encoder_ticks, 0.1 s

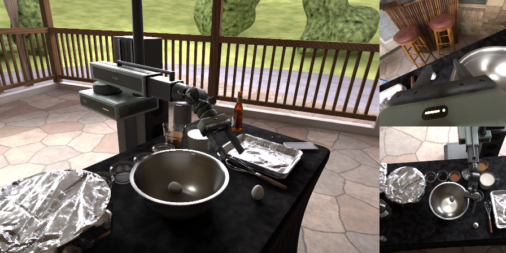R joints -88 119 -18 -35 23, 132 845 182, 22 81 -55, 96 -26 0, 63. Torso joints 564. Camera 805 1202 587, -72 -58 -39, -64 77 3
1051,119,1838,1644,2306,63,564

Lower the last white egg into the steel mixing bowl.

1019,147,1796,1661,2356,63,564
